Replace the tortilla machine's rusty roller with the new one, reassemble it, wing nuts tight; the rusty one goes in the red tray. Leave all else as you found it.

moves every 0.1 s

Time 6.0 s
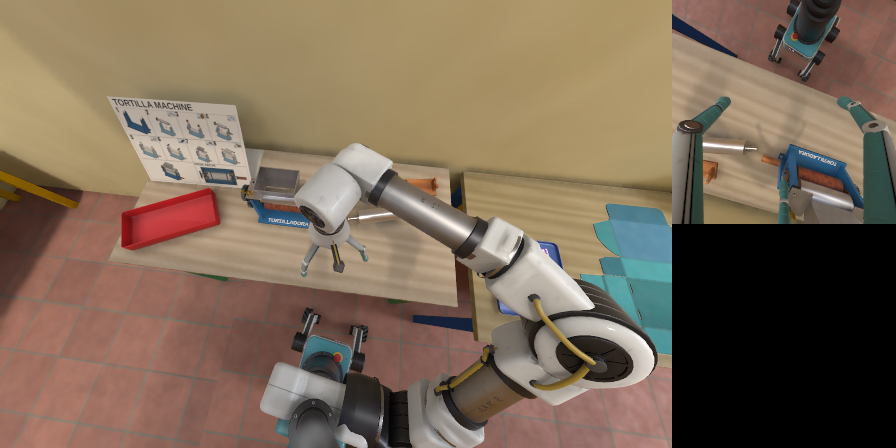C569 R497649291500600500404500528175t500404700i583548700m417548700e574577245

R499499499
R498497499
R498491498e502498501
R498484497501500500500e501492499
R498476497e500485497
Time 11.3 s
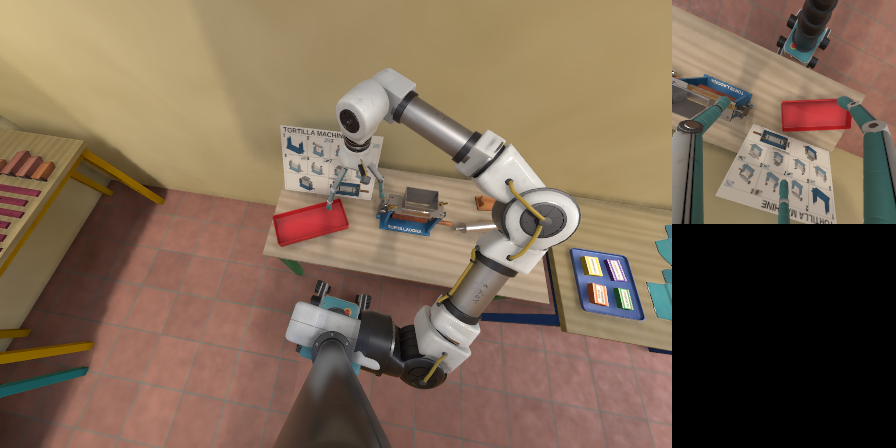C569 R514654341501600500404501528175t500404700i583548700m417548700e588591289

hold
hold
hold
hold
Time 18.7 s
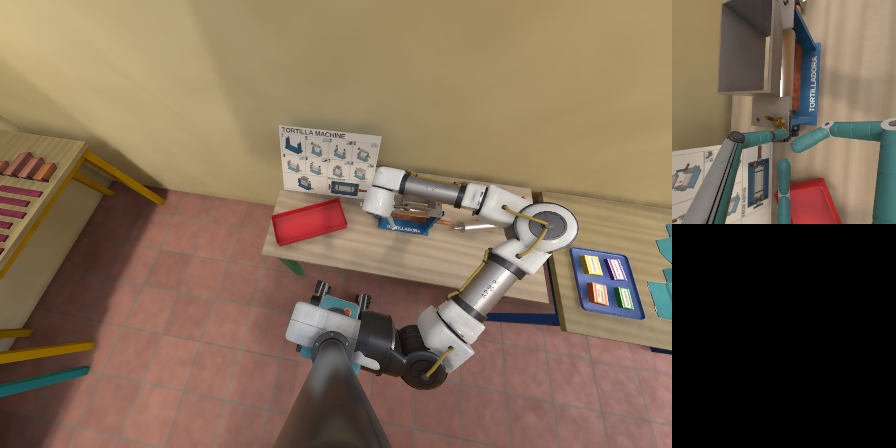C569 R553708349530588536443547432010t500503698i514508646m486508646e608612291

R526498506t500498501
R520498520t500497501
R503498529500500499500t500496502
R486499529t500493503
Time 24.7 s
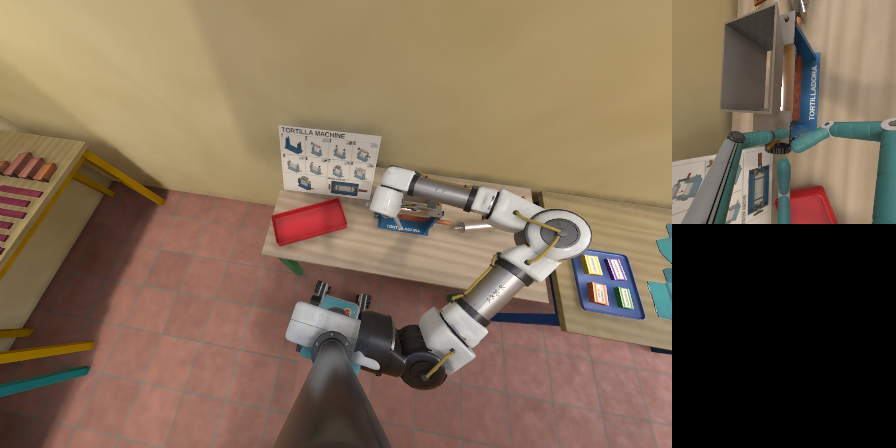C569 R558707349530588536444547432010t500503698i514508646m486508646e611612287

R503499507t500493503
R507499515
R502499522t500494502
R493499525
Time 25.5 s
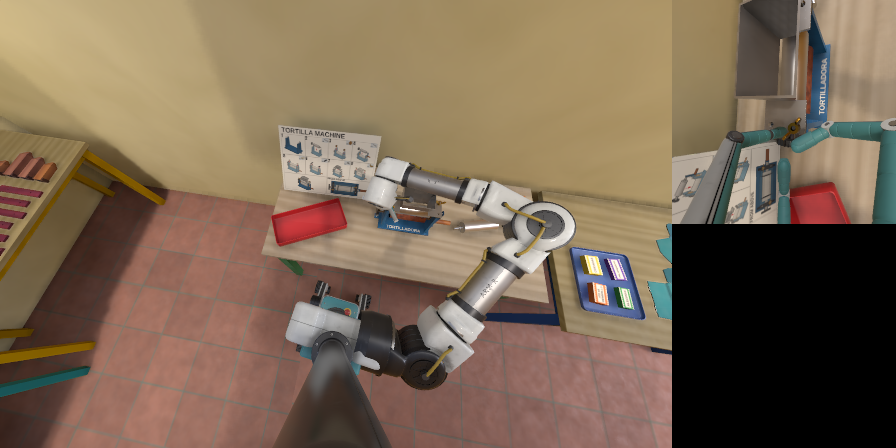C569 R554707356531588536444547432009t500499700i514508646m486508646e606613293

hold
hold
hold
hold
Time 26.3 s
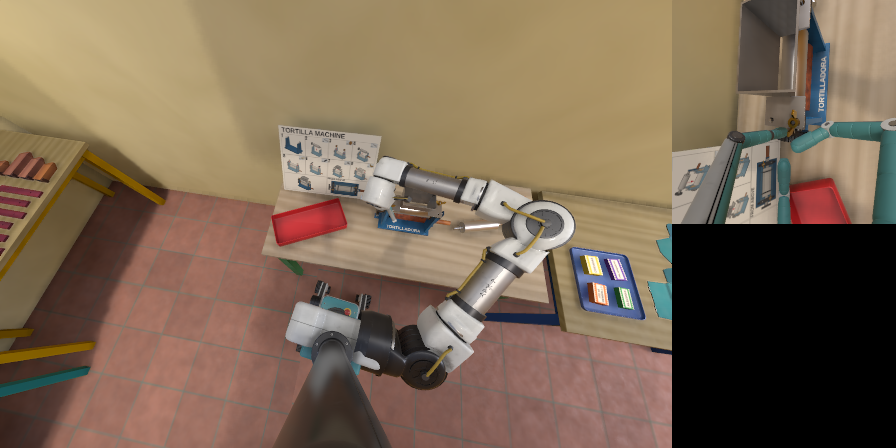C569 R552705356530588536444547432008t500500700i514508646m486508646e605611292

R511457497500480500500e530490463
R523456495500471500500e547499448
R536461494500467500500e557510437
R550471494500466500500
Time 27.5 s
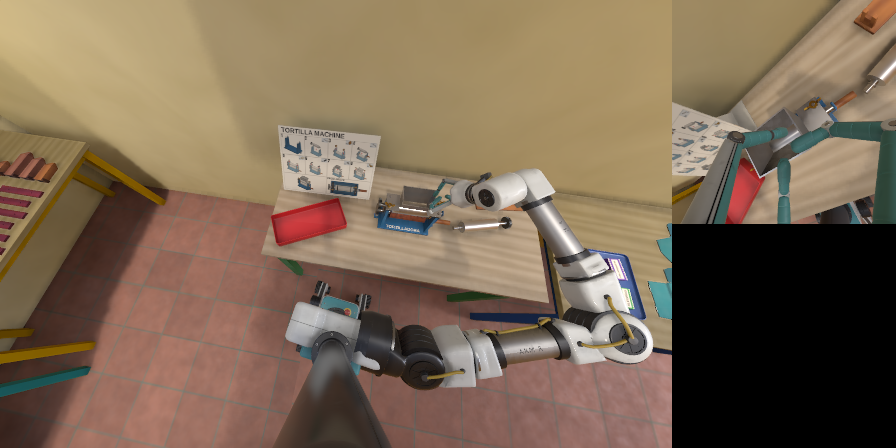C569 R594687353490588546518547413008t500500700i514508646m486508646e641633240

R544519497501470500500
R527527498501477499500
R513531499
R503527499
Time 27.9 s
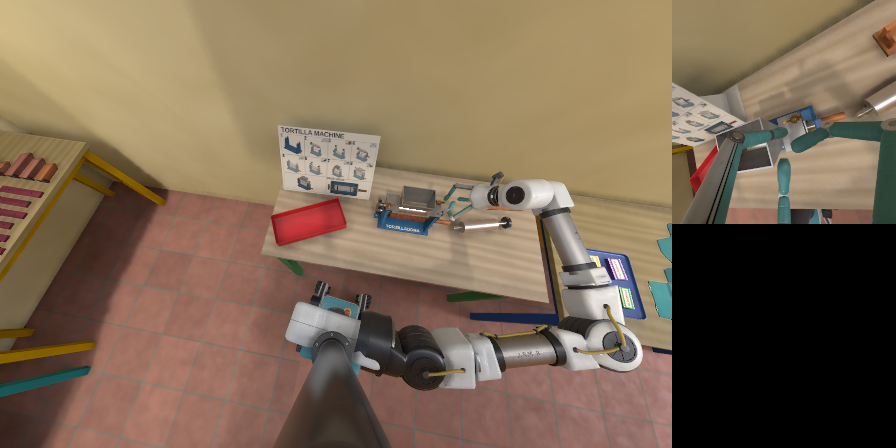C569 R607695352477588541543547423008t500500700i514508646m486508646e642640236

R499520499
R498511499
hold
hold
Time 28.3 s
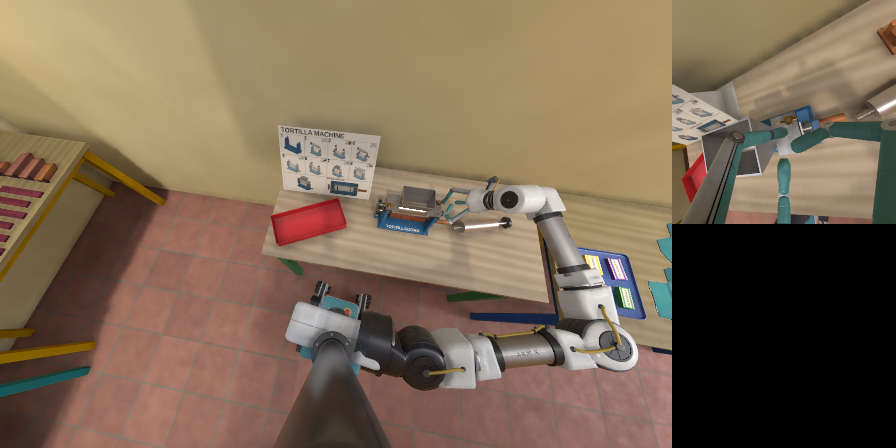C569 R607700352476588541544547424008t500500700i514508646m486508646e643642235

hold
hold
R500505500499500500500
R501511500
R502518500
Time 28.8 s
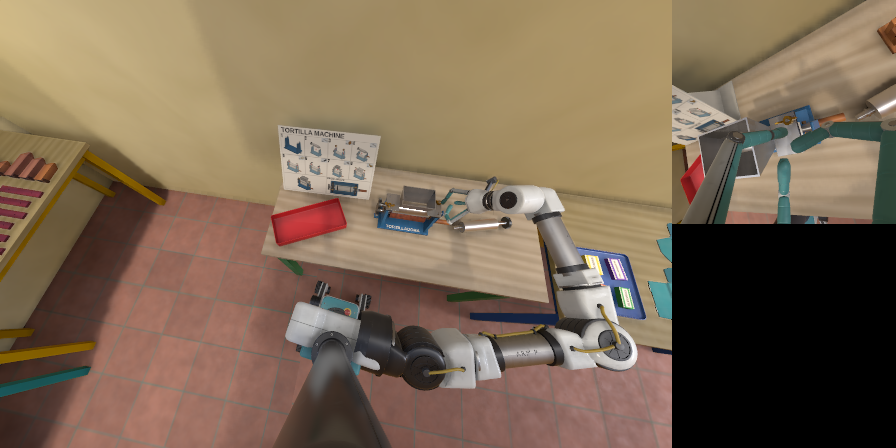C569 R608702352476588541544547424008t500500700i514508646m486508646e643642236

R501520500e500504499
R500518499e501503497
R500512499
R504507501
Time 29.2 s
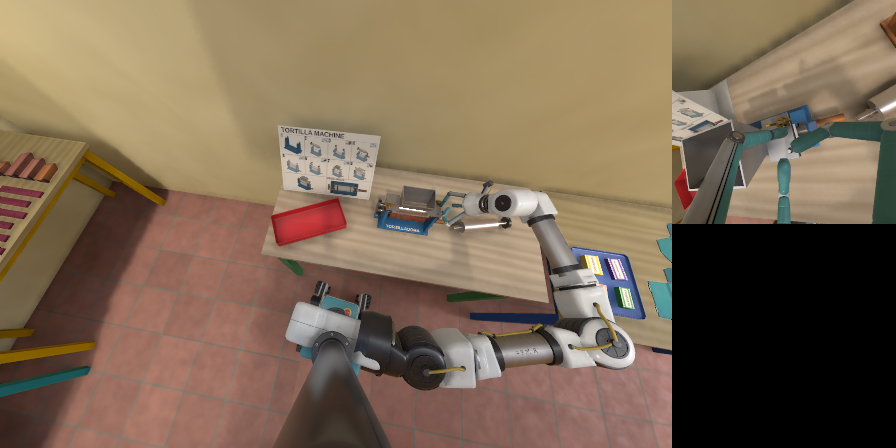C569 R608708352476588540544547423008t500500700i514508646m486508646e643643235

R509502503
R511500507
R509499511
R504498513
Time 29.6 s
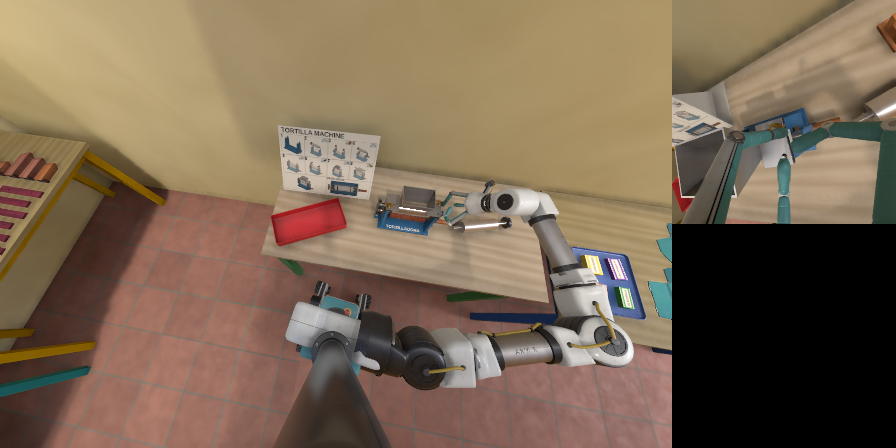C569 R611709354476588540544547423009t500501700i514508646m486508646e643643237

R502498515
Rt500497500
hold
Rt500496501
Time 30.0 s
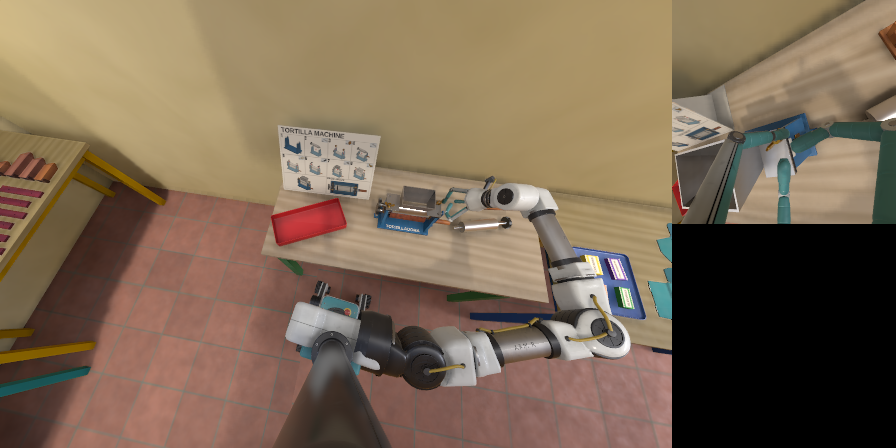C569 R612709357476589540544546423010t500503698i514508646m486508646e642643240

Rt500495502
Rt500494502
Rt500494502
Rt500494502
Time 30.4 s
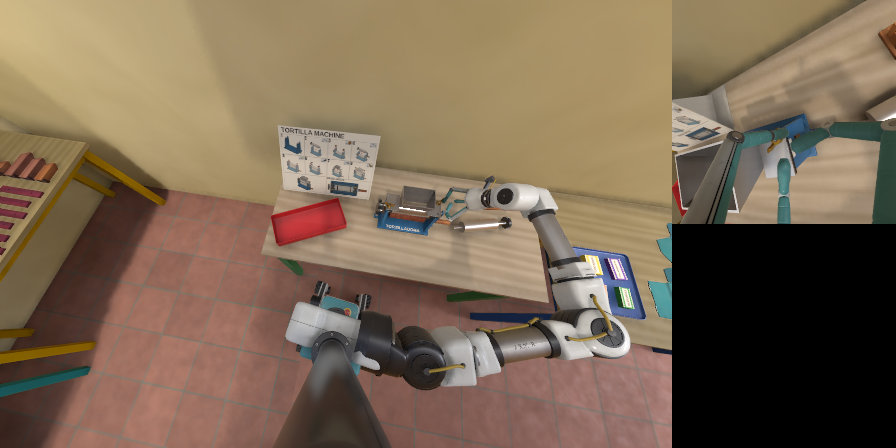C569 R612709357476588540544547423009t500501699i514508646m486508646e642643240

R497498502
R492498505t500495502
R485498509
R474498509t500494503
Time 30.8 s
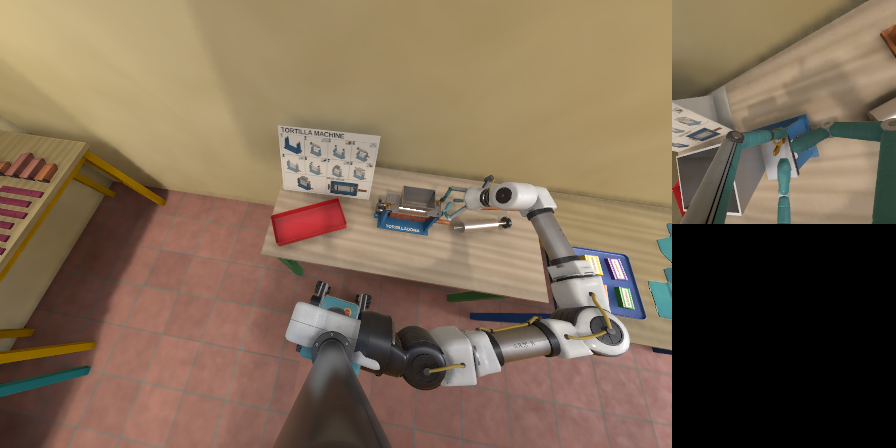C569 R611709359476588540544547423009t500501699i514508646m486508646e642643242

R468497502
R470498485
R482498471t500498501
R505498467t500501499
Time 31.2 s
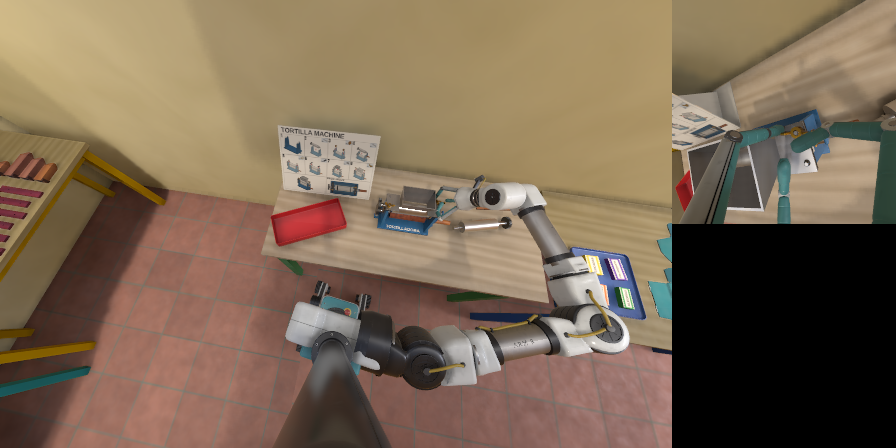C569 R603709356477588540544547423013t500493703i514508646m486508646e642642241

R525498476e503505471
R535499498t500505498
R528499519t500504499
R507499533t500504499
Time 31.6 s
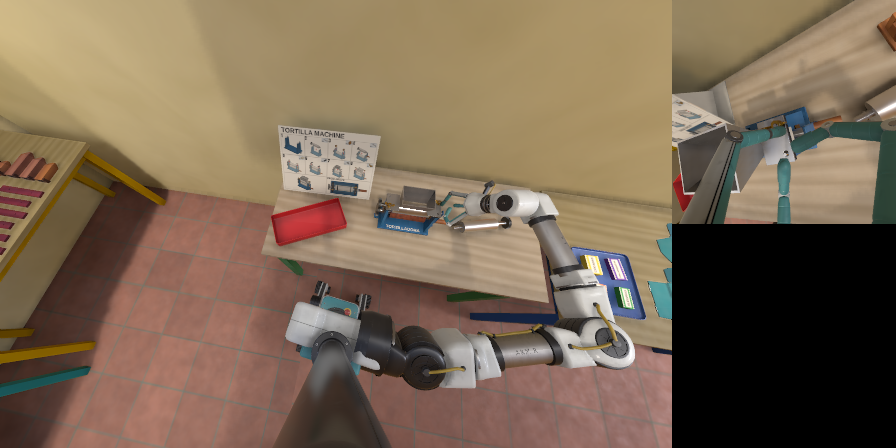C569 R611709354476588540544547424010t500498700i514508646m486508646e643643237

R487499533
R468498518
R463498497t500495502
R473498474t500495502
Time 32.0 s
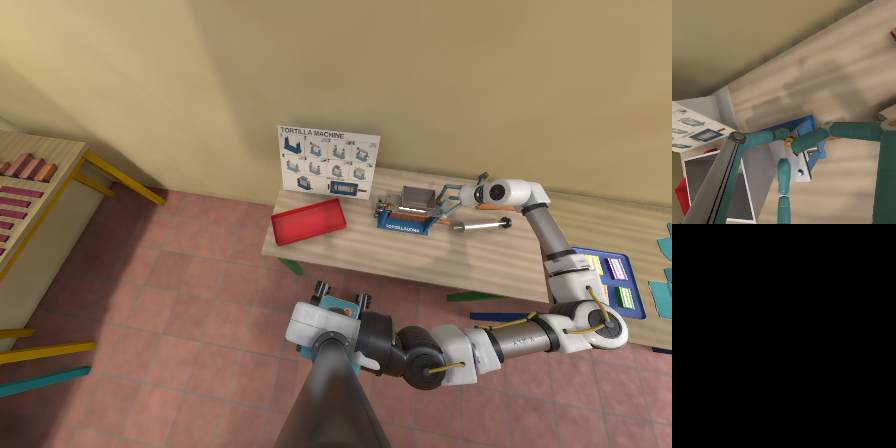C569 R605709360476589540544546423010t500502699i514508646m486508646e641641244

R492497463t500496501
R516497469t500499500
R530498485t500501499
R531499510t500503498e500502503
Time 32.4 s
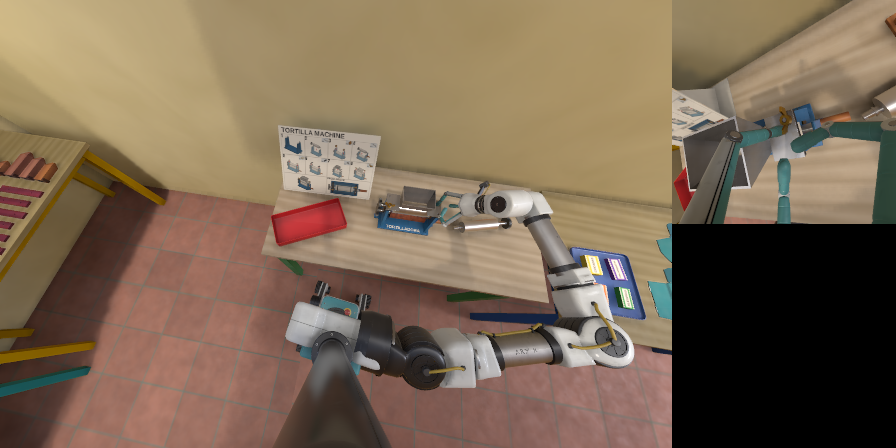C569 R607708352477588541544547424011t500495701i514508646m486508646e643644235

R520499528t500504498e497495522
R498499535t500504499
R478499528t500501500
R464498507
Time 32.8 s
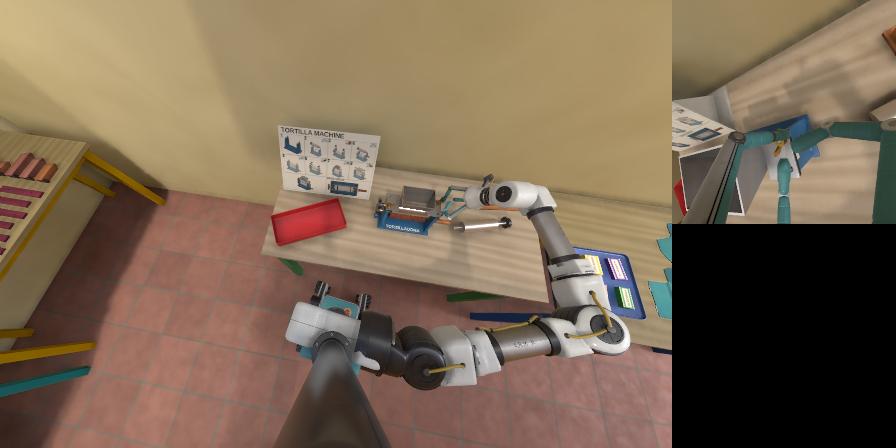C569 R610709360476588540544547423012t500505697i514508646m486508646e642642243

R465498485t500495502
R482497468t500495502
R504497464t500497502
R526498478
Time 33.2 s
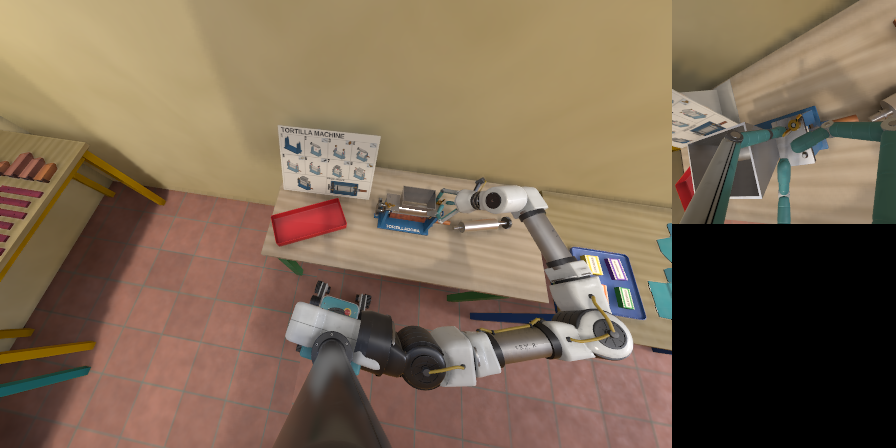C569 R604708354477588541544547424011t500497701i514508646m486508646e643642238

R534499498t500502499
R526499521t500505498e498498515
R509499534t500504498e495493531
R486499533t500503499e494490533
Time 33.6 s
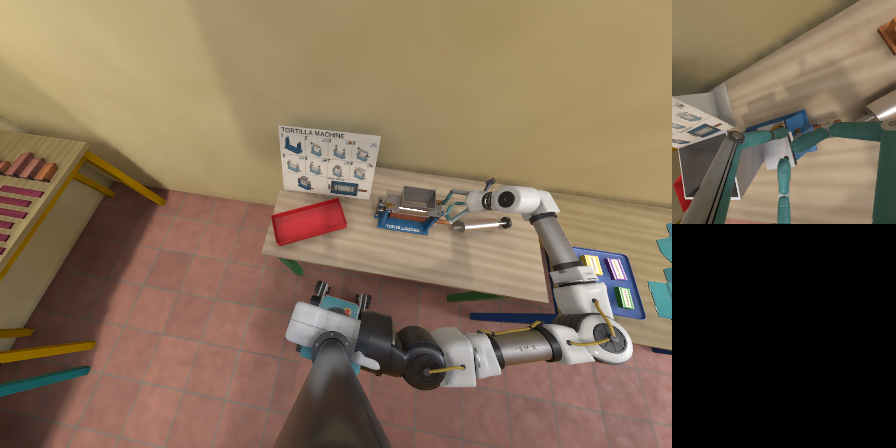C569 R612708356476588540544547423010t500502699i514508646m486508646e643643239

R469499519
R464498494t500495502
R472497474t500494502
R494497464t500495502
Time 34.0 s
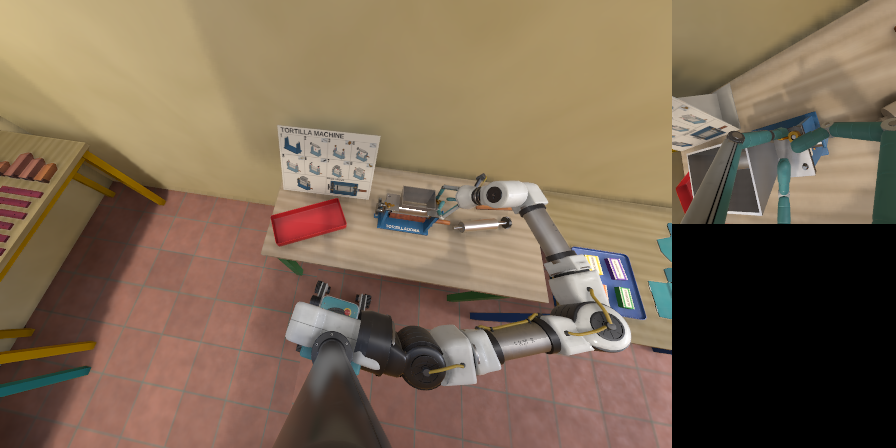C569 R603708358477589540544547423009t500499700i514508646m486508646e642641242

R516497469
R531499489t500502500
R532499511t500504499
R517499530t500505498
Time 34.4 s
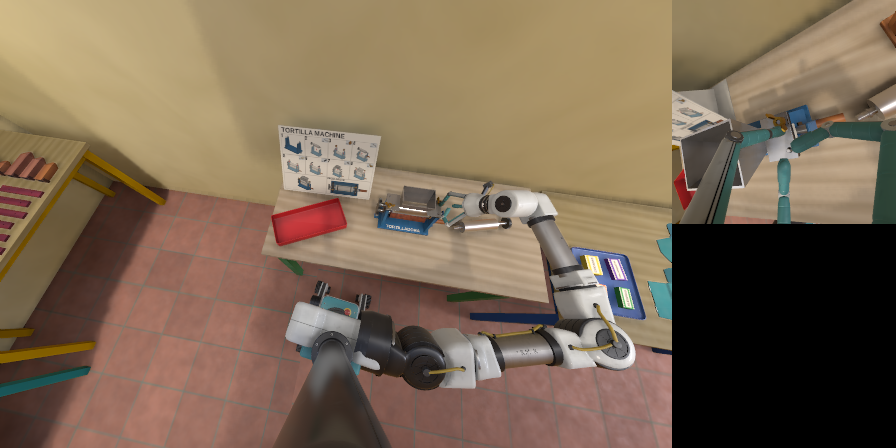C569 R610708353476588540544547424010t500497701i514508646m486508646e643643236

R497499536t500504498e494492534
R475499526
R464498506
R468497482t500494502
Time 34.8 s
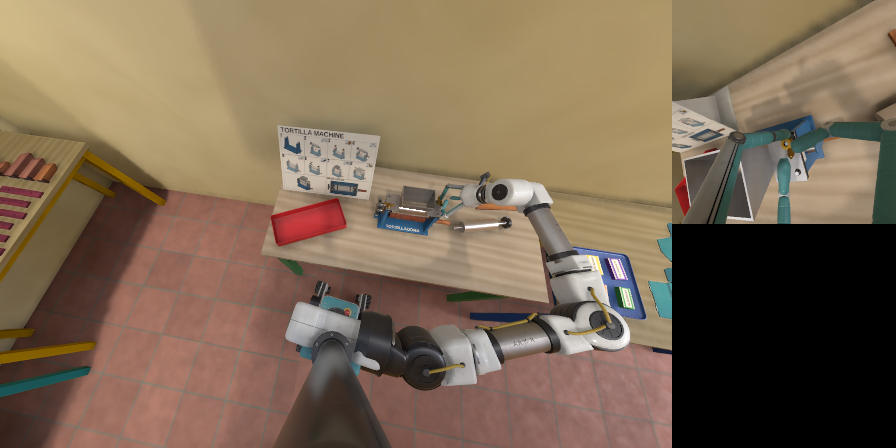C569 R607708360476589540544547423011t500504698i514508646m486508646e641641244

R482497467t500495502
R506497467t500497501
R524498480
R528499502t500503499
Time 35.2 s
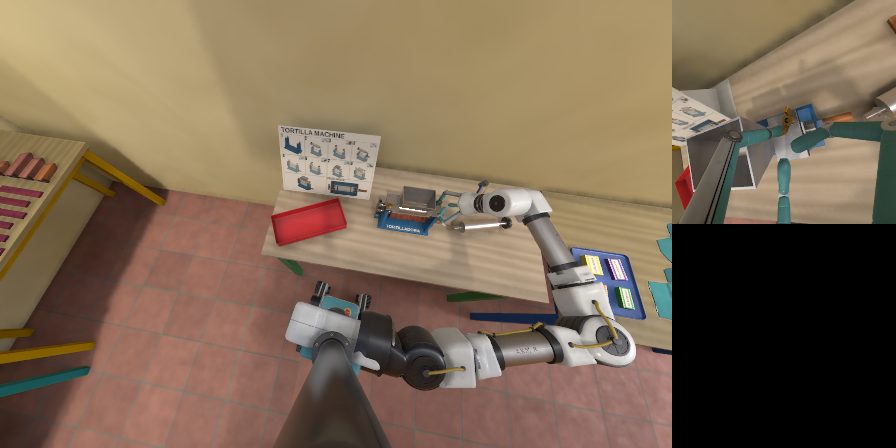C569 R606708352477588541544547424011t500496701i514508646m486508646e643642236

R522499517t500504499
R513499519t500503499
hold
Rt500497502
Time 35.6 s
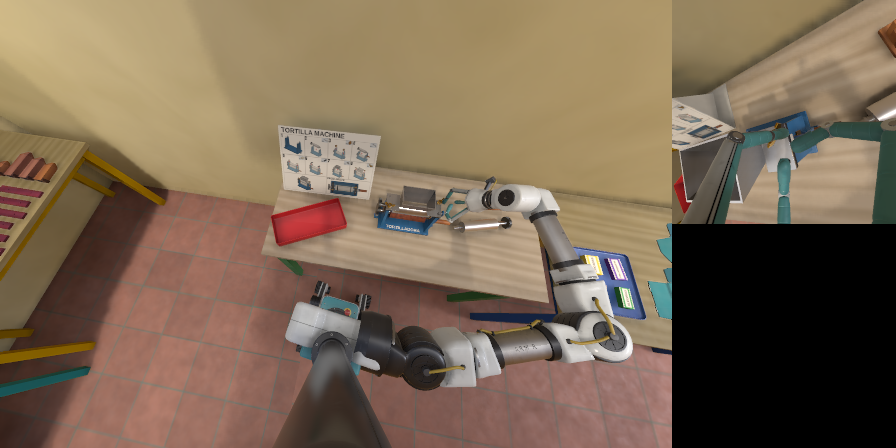C569 R612708356476588540544547423009t500501699i514508646m486508646e643643239

Rt500499501
hold
hold
hold
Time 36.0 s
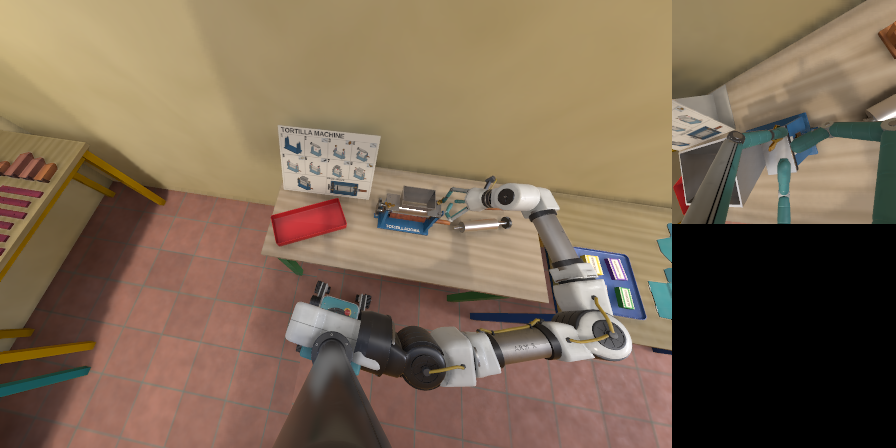C569 R612708357476588540544547423008t500500700i514508646m486508646e643643239

hold
hold
R499489500e500496498
R499479500499500499500e498491504
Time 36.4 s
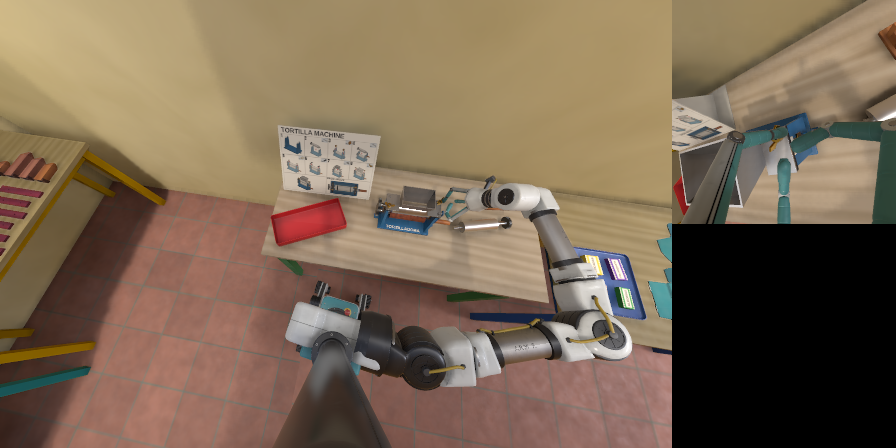C569 R611708357476588540544547423008t500500700i514508646m486508646e642642239

R498469502491500495500e493478523
R496464503481499489500
R494461505474499484500
R494461506470499482500
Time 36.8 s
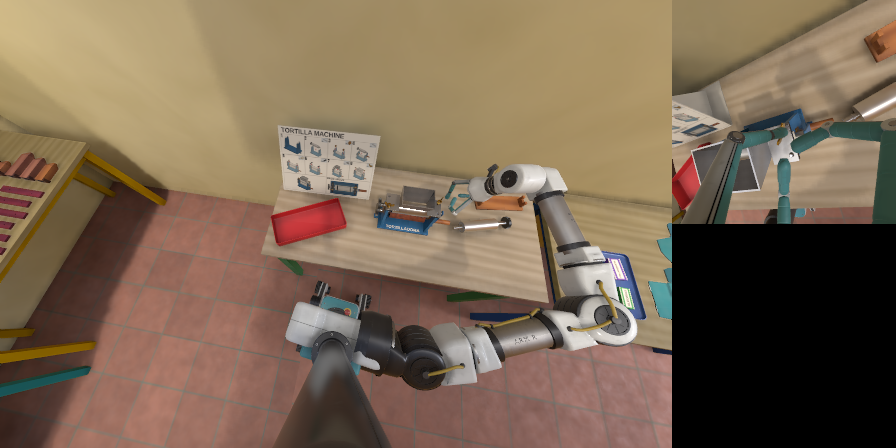C569 R611699357484595526548531418008t500500700i514508646m486508646e639633250

R494466504474500484500
R496473503479500487500
R497484501
hold
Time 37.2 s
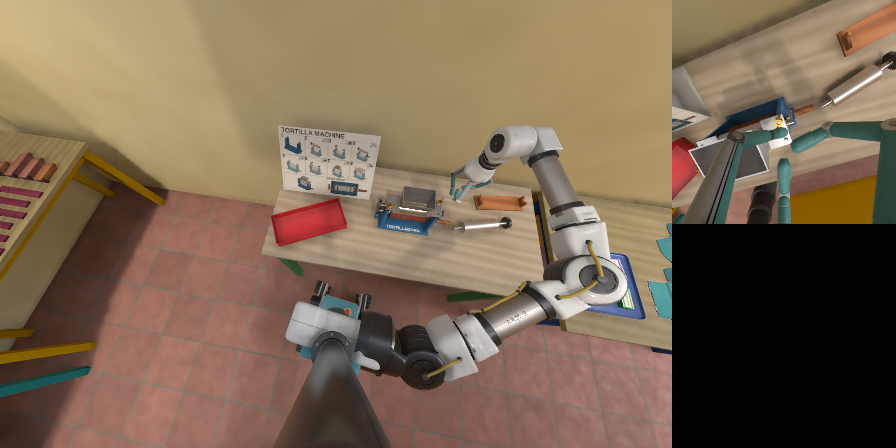C569 R612690356498600502551502414008t500500700i514508646m486508646e630623267

R499496499498500498500
hold
hold
hold
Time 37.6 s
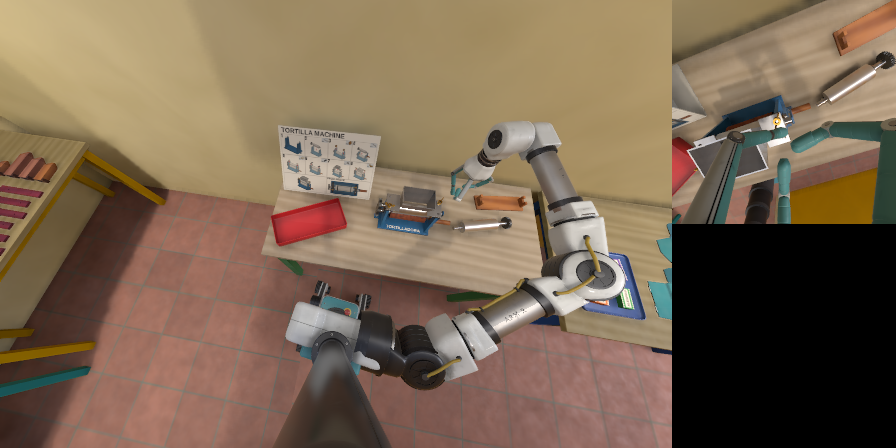C569 R612689356500600500551500414008t500500700i514508646m486508646e629622268

Rt500495501i501501505m499501505
Rt500472507i513507528m487507528
Rt500438507i538522549m462522549
Rt500430502i556532545m444532545
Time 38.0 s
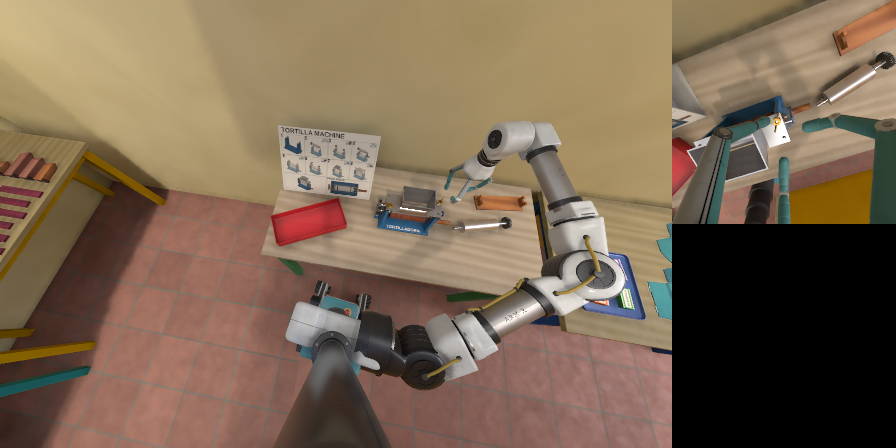C569 R612689356500600500551500414081t500453708i541523688m459524688e629622269

Rt500435492i547527523m453527523
hold
Ri513508499m487508499
hold
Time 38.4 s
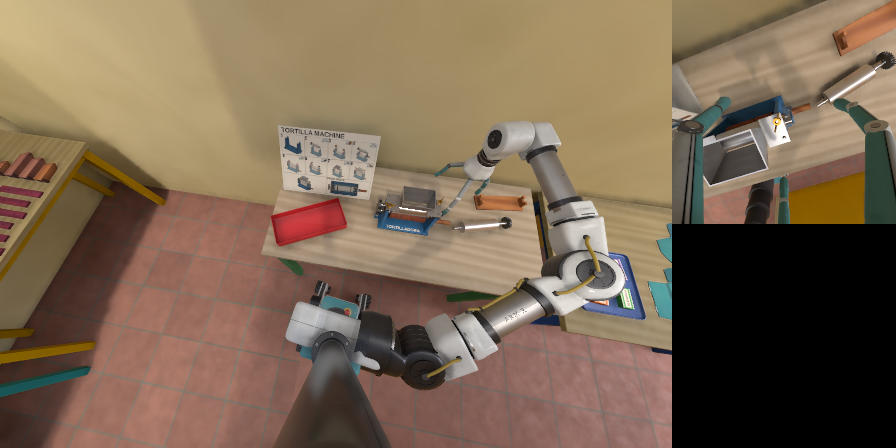C569 R612689356500600500551500414175t500404700i581547700m419547700e629622269

hold
R496493499500498500500t500505500i493496500m507496500
R493491499500496500500t500511500i489493500m511493500
R488500499500493500500t500512500i490494500m510494500
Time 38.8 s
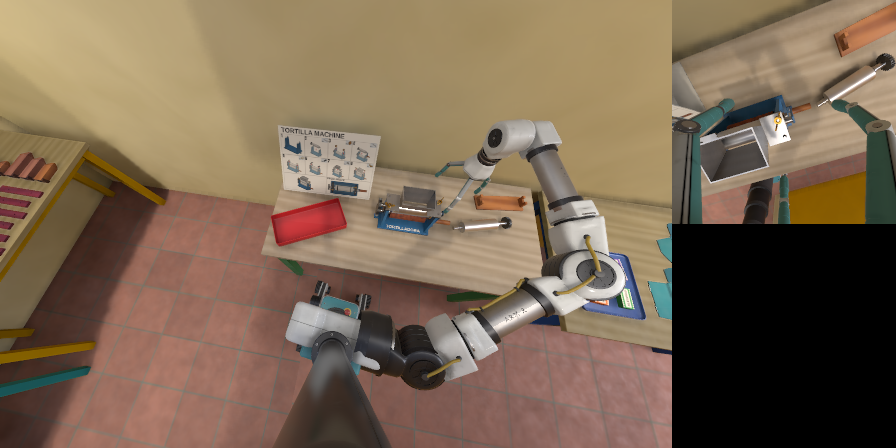C569 R611688356500600500553500415159t500412700i574542700m426543700e628622269

R484514499500491500500t500511500i490494500m509494500
R486527499500491500500t500511500i489494500m510494500
R490531500500493500500t500511500i489494500m510494500
R495527499500495500500t500511500i490494500m510494500e503510501
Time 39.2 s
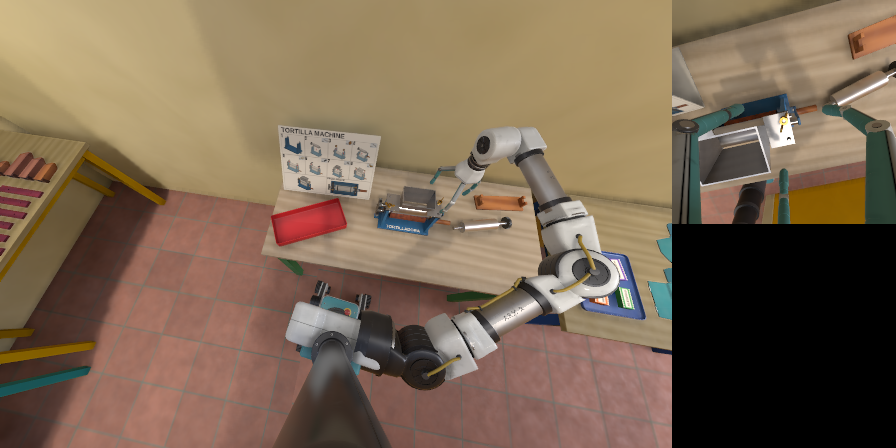C569 R607696356500600500561500420130t500427700i561535699m438535699e629624270

R497521499t500511500i489494500m511494500
R498513499t500511500i489494500m511494500
R498508499t500511500i489494500m511494500
Rt500511500i490494500m511494500
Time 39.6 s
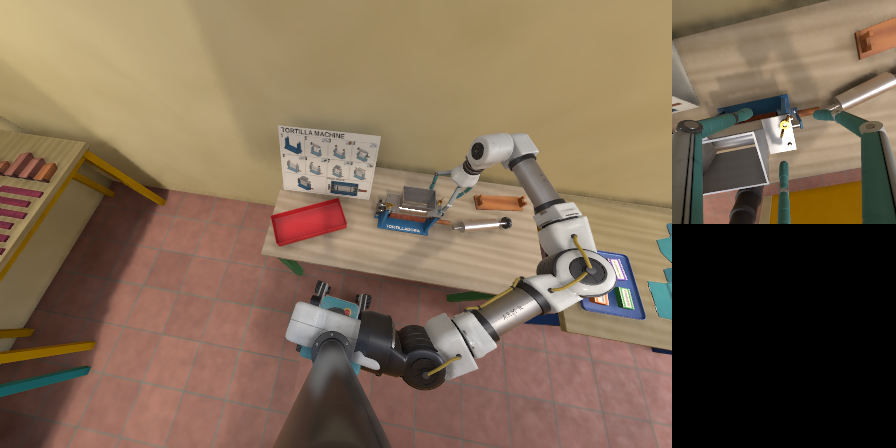C569 R607701356500600500562500421100t500441700i547528699m452528699e629626270

Rt500511500i490494500m511494500
Rt500512500i490494500m510494500
Rt500512500i490494500m510494500
Rt500512500i490494500m510494500
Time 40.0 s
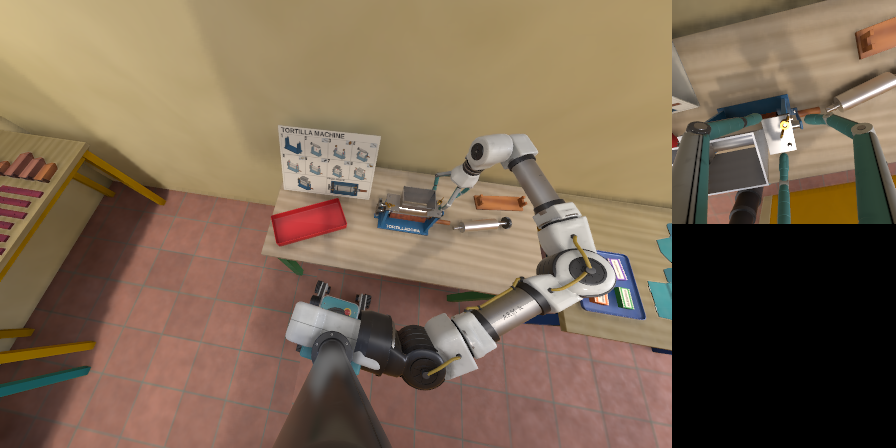C569 R607701356500600500562500421070t500457700i535520699m465520699e630626270

Rt500512500i490494500m510494500
Rt500512500i490494500m510494500
Rt500513500i491495500m509495500
Rt500504499i495497499m505497499
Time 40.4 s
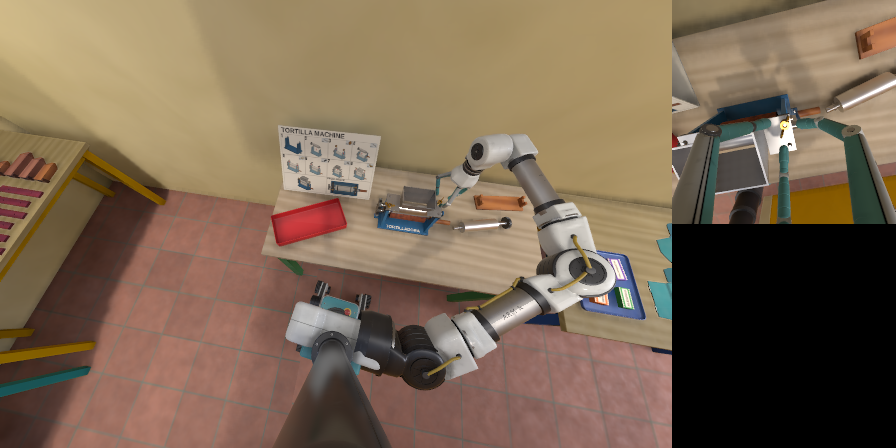C569 R607701356500600500562500421041t500473700i523513699m477513699e630626270

Rt500501500i499500500m501500500
Rt500502500i499499500m501499500
Rt500508499i494496499m506496499
Rt500503500i499499500m502499500
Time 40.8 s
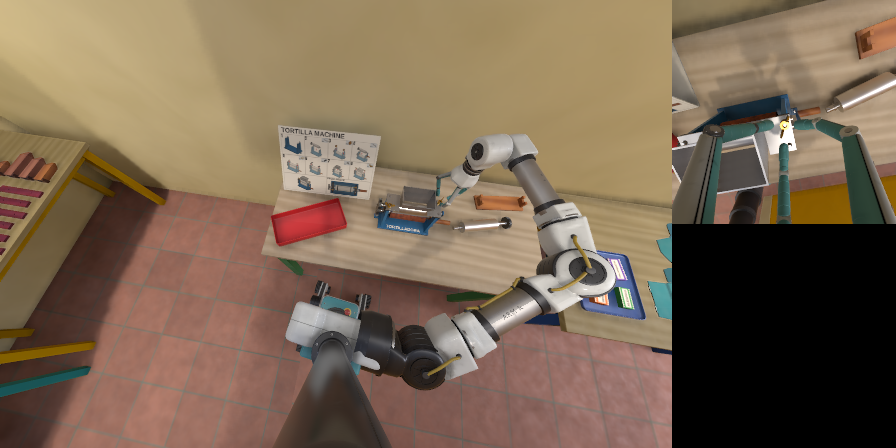C569 R607701356500600500562500421032t500477699i519511699m480511699e630626270

hold
hold
R499502499
R499506499
